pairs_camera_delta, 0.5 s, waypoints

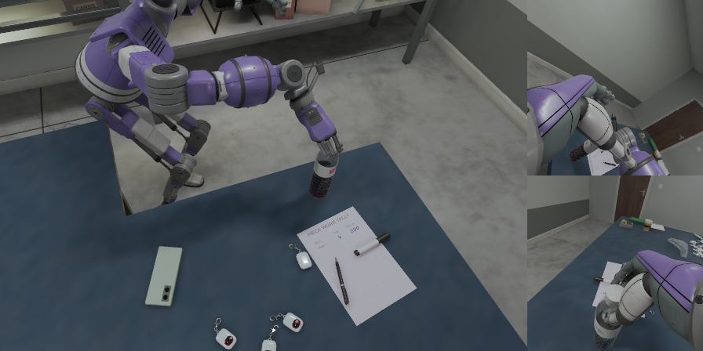R 184 -89 1001, 37 45 81, 37 73 -58, 44, tips 15 18 124, 21 77 126, 3 77 126, -12 75 122. L -8 -420 908, 25 87 -43, -96 17 -22, 96, tips 15 12 123, 21 -106 124, 4 -106 125, -13 -107 122. Camera 1006, 4 -57 -82

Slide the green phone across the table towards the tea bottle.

R: position x=-7 y=-14 z=-23 grip=+29 thumb thumb_x=+0 thumb_y=-18 thumb_z=+0 index index_x=+0 index_y=+16 index_z=+0 middle middle_x=+1 middle_y=+16 middle_z=+0 ring ring_x=+0 ring_y=+19 ring_z=+0 | L: position x=+0 y=+0 z=+0
